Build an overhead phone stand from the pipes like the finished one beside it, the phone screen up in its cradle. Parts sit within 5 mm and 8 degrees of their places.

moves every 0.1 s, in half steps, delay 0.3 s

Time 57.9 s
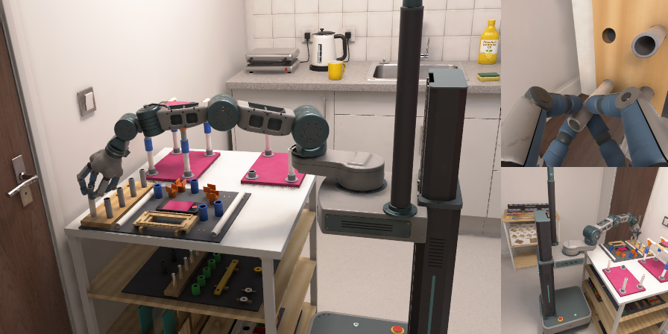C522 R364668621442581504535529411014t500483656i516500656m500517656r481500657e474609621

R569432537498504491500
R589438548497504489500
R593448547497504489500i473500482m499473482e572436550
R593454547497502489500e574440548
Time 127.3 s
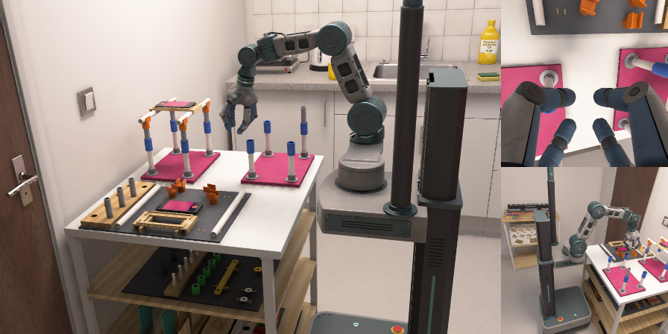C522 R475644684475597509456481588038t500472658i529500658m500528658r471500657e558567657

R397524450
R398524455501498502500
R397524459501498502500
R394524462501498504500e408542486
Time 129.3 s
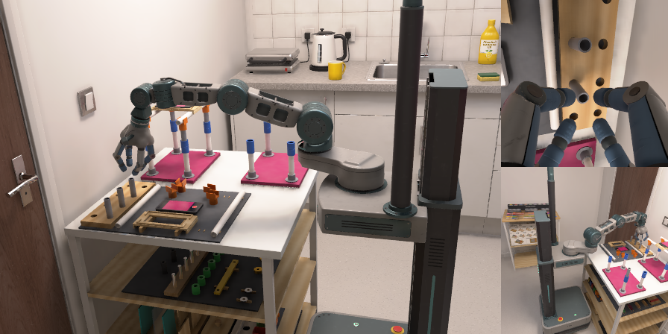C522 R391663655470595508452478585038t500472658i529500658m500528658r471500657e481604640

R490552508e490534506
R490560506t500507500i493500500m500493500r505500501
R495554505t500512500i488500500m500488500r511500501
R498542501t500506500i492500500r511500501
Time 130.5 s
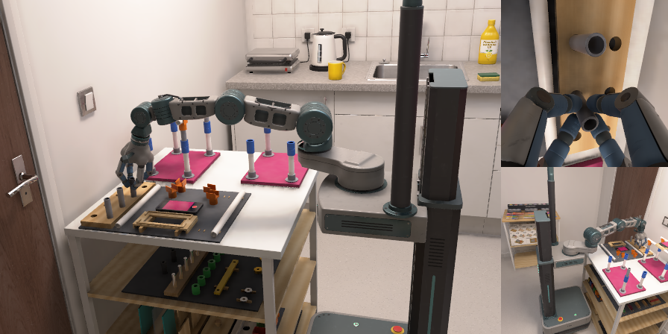C522 R388679656470595508452478585015t500483657i517500657m500517657r483500656e479612641

R502462501
R515450500i481500489m500480488
R534446503
R569454506499500498500
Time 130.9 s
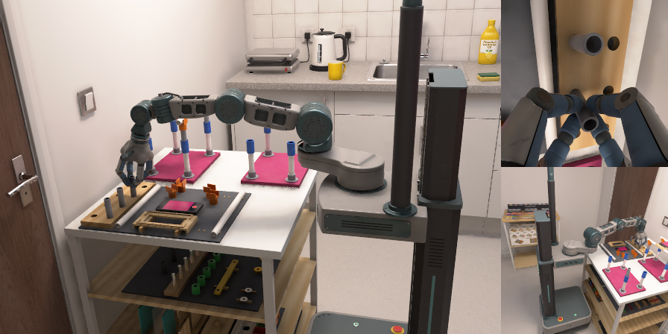C522 R388675656470595508452478585014t500484656i517500657m500517657r483500656e479610641

R597464507t500513493i480501489m500480489r519501490e593436531
R610472506499500498500t500514493e602440529
R612474505i480501489
R611476504499500496500i480501489
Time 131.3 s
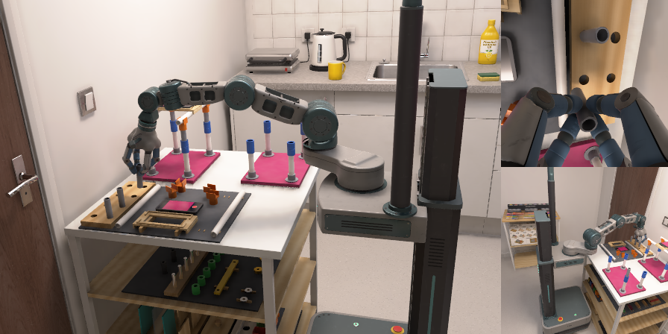C522 R401666657470595508452478585014t500483656i516500656m500516656r483500656e492598645

R611476508i480501489r519501490
R609476516
R607476526497500495500
R604474536t500513493i481501489m499480489r518501490
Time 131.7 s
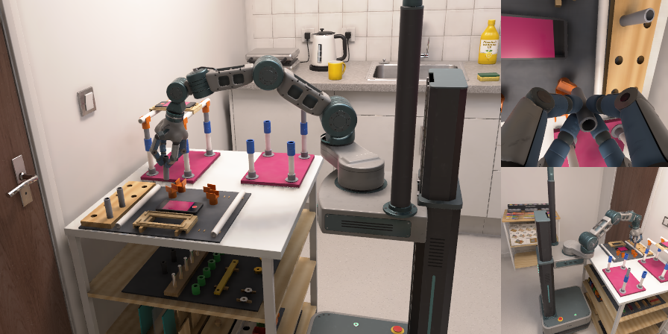C522 R425660659471595508452478585014t500484657i516500656m500516656r483500656e514585649

R599474547e588470521
R595474556i482501490m499481489r517501490
R589474564499500496500
R580474575
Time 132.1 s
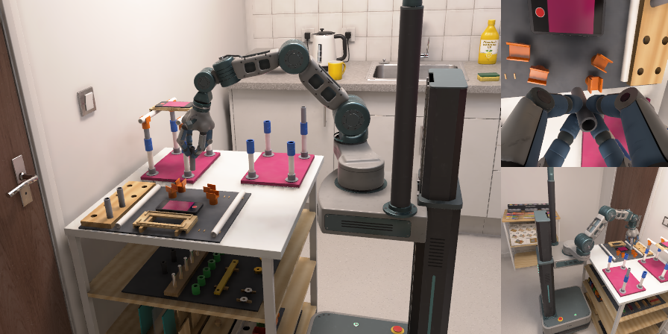C522 R447655666473596508452480585014t500483657i516500656m500516656r483500656e535576653

R574474581499500496500i481501489m499481489r518501490
R570474587
R566474588499500498500
R564474589499500498500
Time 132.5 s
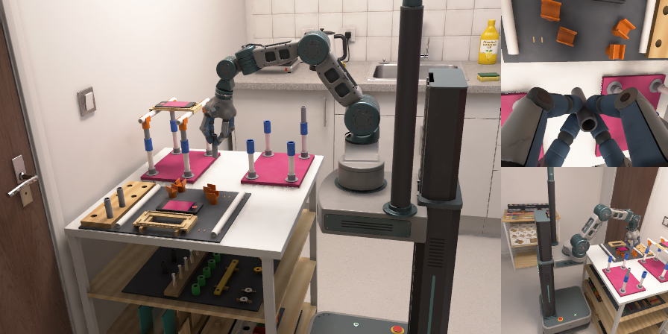C522 R465649682474596507452481585014t500483656i516500656m500516656r483500656e549571658

R566474589i481501489m499480489r518501490
R566474589499500498500i481501489m499480489r518501490e531508533
R564474589i481501489m499480489r518501490
R564474587501500496500i481501489m499480489r518501490
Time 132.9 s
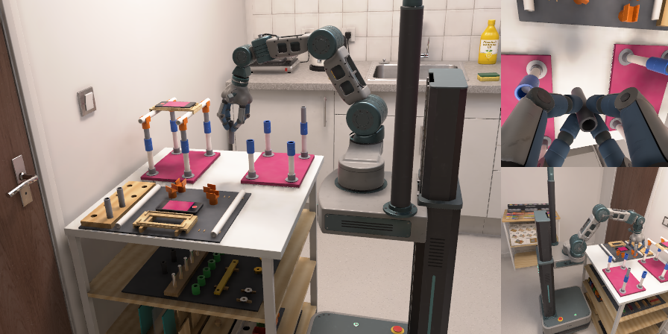C522 R479644701476597506451482585014t500483656i516500656m500516656r483500656e558570664

R564474587i481501489m499480489r518501490
R564476589i481501489m499480489r518501490
R566478589499500498500i481502489m499480489r518502490
R563482585i481502489m499480489r518502490
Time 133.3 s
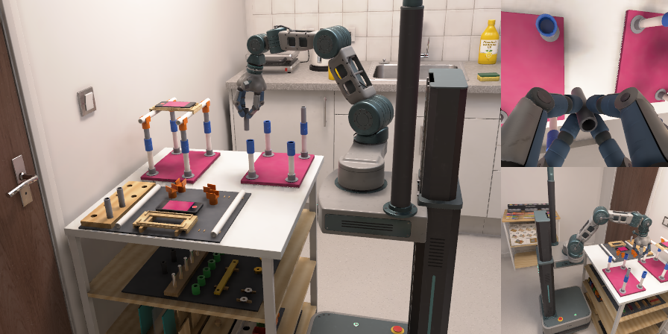C522 R492638719478597507451483585014t500483656i516500656m500516656r483500656e563571671

R555486576i481502489m499480489r518502490
R541498556i481502489m499480489r517502490
R524508535i481502489m498480489r517502490
R511508515i481502489m498480489r517502490
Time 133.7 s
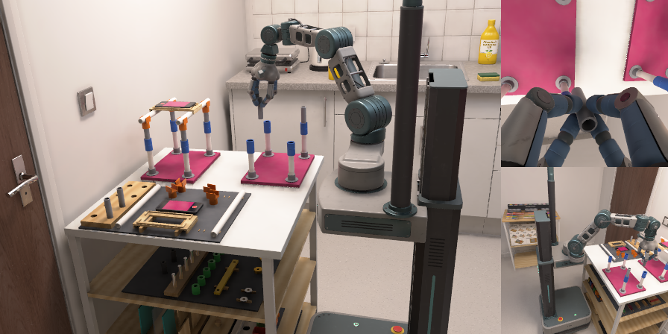C522 R505634738478597506450484585014t500483656i516500656m500516656r483500656e565574681

Rt500514493i481502489m498480489r518502490
R500500500501502498500i481502489m498480489r518502490
Ri481502490m498480489r518502491
Ri481502490m498480489r518502491
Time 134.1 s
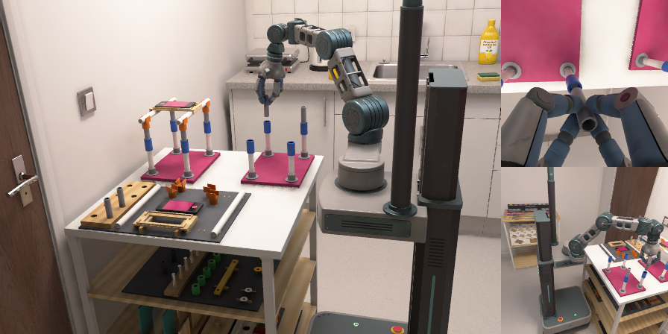C522 R509635742478597506450484585014t500483657i516500656m500516656r483500656e566575684

R498502499i481502490m498480489r517502491
R500512500499500502500i481502489m498481489r517502490e507510506
R500522500t500513493i482502490m498481490r517502491
R501522502i482502490m498481490r517502491
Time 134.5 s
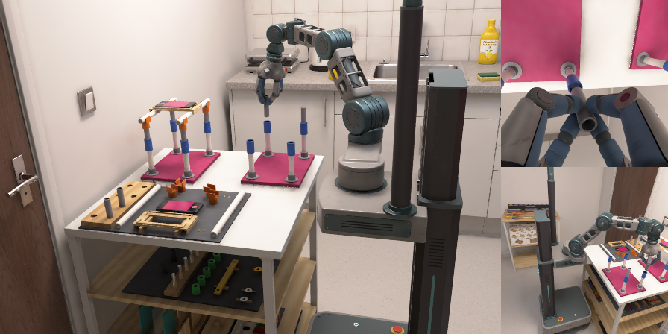C522 R508635742479598506451484586014t500484657i516500656m500516656r483500657e565575684

R500522500i482502490m498481490r516502491
R498524499i482502490m498481489r516502491
R500524500i482502490m498481489r516502491
R500526500i482502490m498481489r516502491
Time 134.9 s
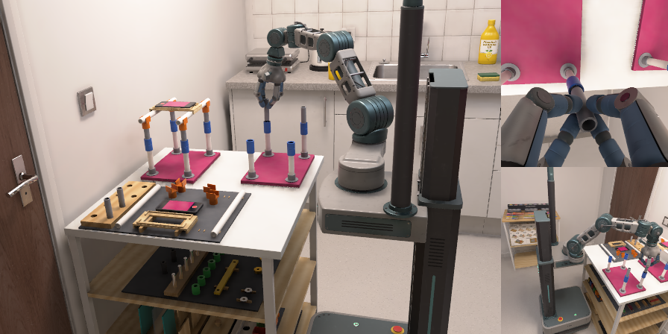C522 R508640743479598506451484586014t500484656i516500656m500516657r483500656e566577684

R500524500i482502490m498481489r516502491
R500514500i482502490m498481489r516502491
Ri482502490m498481489r517502491
R501502498i482502490m498481489r517502491
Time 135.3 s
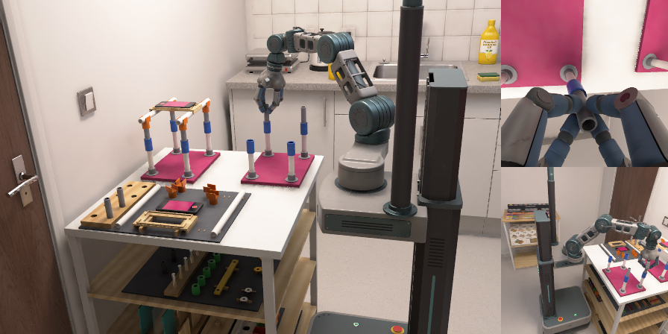C522 R508645743479598506451484586014t500483656i516500656m500516656r483500656e567578684

Ri482502490m498481489r517502491
Rt500510495i486502493m498485492r513502493
Rt500503499i495501498m499495498r504501498
R500500500t500499500i501500500m500501500r499500500
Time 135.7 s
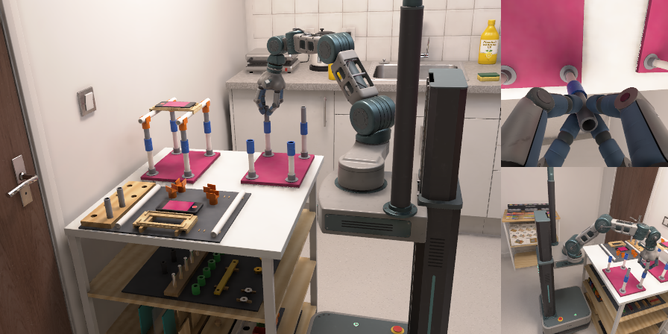C522 R508646742478597506451484586015t500483657i517500657m500517657r483500657e567578683

Rt500497500i503500500m500503500r497500500
R499498502t500495500i505500500m500505500r495500500
Rt500486500i514500500m500514500r486500500
R500492500t500488500m500512500r488500500
R501478498t500492500i509500500
R498462499m500503500r497500500
R498448499m500501501r499500501
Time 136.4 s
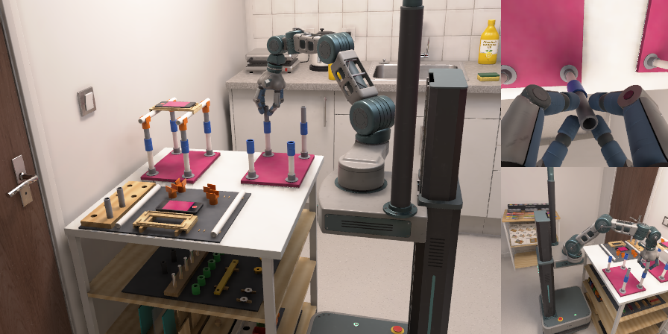C522 R508645743479598506451484586034t500473657i526500657m500526657r474500657e567578684

R498440499498498501500
R494440492t500503500i497500500m500497500r503500500
R470462465t500505498i492500497m500492497r508500497e482490489
R441488433500498500500t500503501i497500501m500497500r503500500
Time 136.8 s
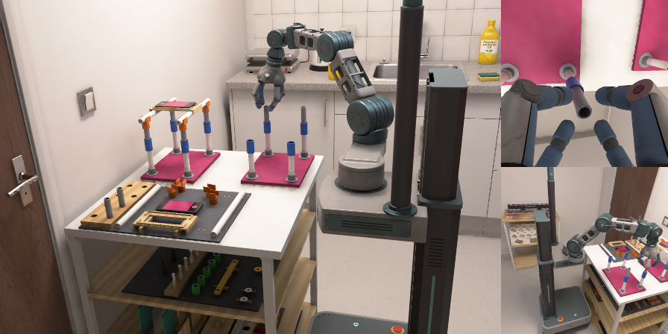C522 R508636742478597506451484586044t500468657i532500657m500531657r468500657e565576685

R430506418501498502500t500505498i491500497m500490496r510500496
R429516417t500500501i501500501m500502501r499500501
R429522417499498502500t500505498i492500497m500492497r508500497
R429522417499498502500t500498501i504500502m500505502r495500502
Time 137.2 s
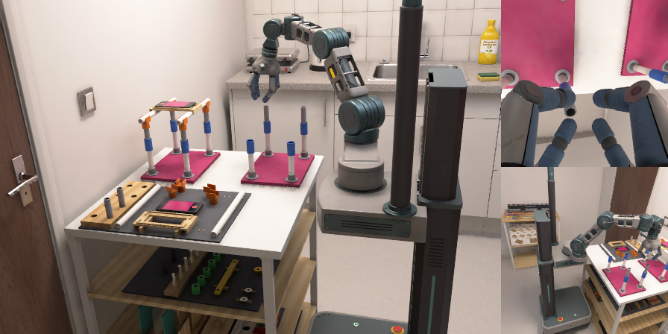C522 R500630733477597505450484585036t500472657i527500656m500527656r473500656e563574679

R428524419501498502500t500498501m500504502r496500502
R430524420501498502500
R430524418501498502500
R429524417499498502500e466508472
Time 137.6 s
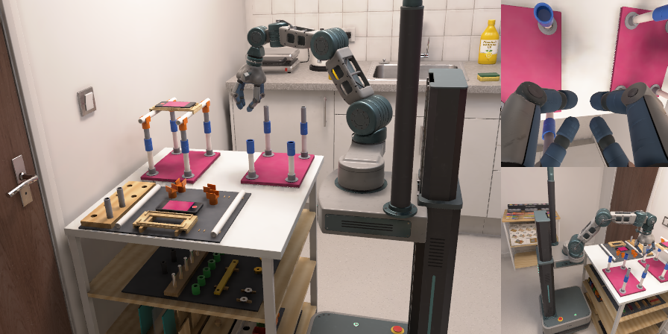C522 R485634715476597505449483585031t500474656i524500656m500524656r476500656e558573670

R428524419499498502500
R428524419501498502500
R428524419501496502500
R428524419
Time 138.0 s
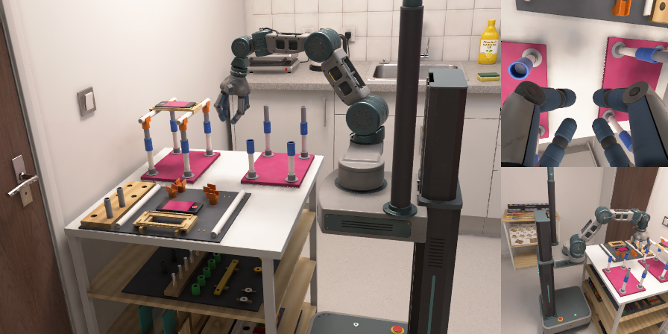C522 R470640698475597505449482584037t500472657i528500657m500528657r472500657e551574664

R428524421499498502500
R425524425501498504500
R422524428e436526475
R419524429501498502500e430530474
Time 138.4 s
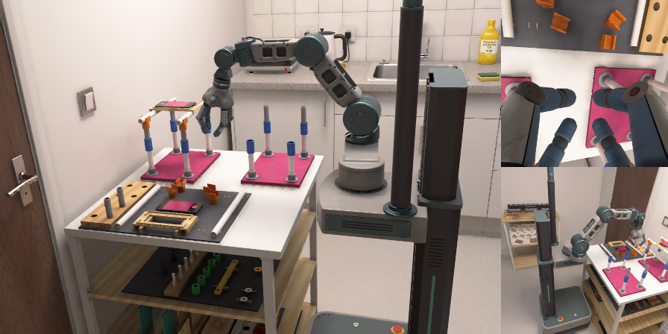C522 R455645681474596505447481583037t500472657i528500657m500528657r472500657e540575659

R414526432e427534473
R413524436501498504500
R412524442
R409524443501498502500
